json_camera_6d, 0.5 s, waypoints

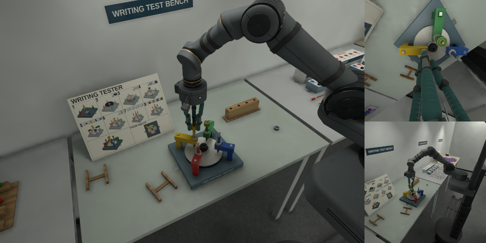R 48 17 886, 6 75 66, 91 -32 28, 24. Base. Camera 786, -7 -75 -66
{"arm": {"position": [0.048, 0.017, 0.886], "rotation": [-0.416, -0.580, 0.701, 0.907, -0.317, 0.276], "gripper": 0.024}, "base": [0.000, 0.000, 0.000]}

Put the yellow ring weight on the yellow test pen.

{"arm": {"position": [0.048, 0.028, 0.894], "rotation": [-0.416, -0.586, 0.695, 0.907, -0.318, 0.275], "gripper": 0.019}, "base": [0.000, 0.000, 0.000]}
